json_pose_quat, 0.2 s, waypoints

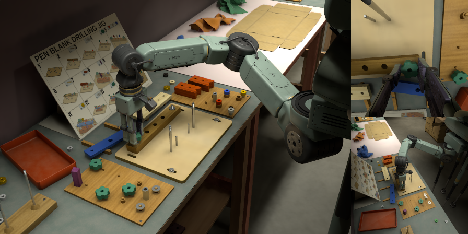R 716 112 917, 0 0 -100, 7 100 0, 34. Base. Camera 58 920 1668, 44 -70 -56, -86 -52 -3
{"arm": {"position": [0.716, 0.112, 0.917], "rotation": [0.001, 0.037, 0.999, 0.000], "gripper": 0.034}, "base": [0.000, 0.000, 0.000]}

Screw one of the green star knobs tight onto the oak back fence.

{"arm": {"position": [0.716, 0.112, 0.916], "rotation": [0.001, 0.278, 0.961, 0.000], "gripper": 0.000}}
